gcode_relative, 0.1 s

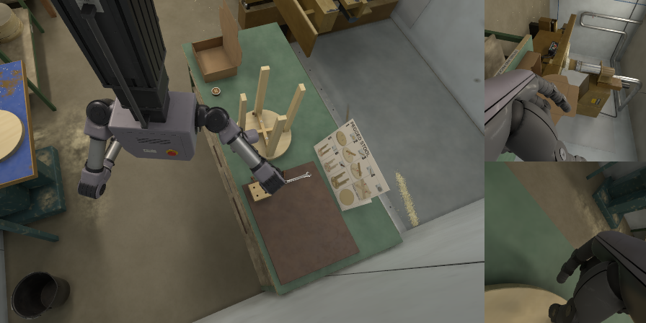R 176 -335 927, 46 -22 -86, -30 87 -39, 15, tips 15 25 124, 22 67 125, 5 44 74, -11 40 66, -27 38 59. L 270 111 1177, 42 -67 61, -89 -16 43, 40, tips 15 -9 125, 24 -84 126, 5 -43 74, -11 -40 66, -27 -37 59. Base. Camera -563 -298 2409, 40 -3 -92, 5 -100 5

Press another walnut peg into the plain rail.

T1 G91 G1 X-18.6 Y-4.3 Z1.6 A-1.8 B6.3 C-1.6 S15.0
T2 G91 G1 X0.0 Y0.0 Z0.0 A0.0 B0.0 C0.0 S40.1
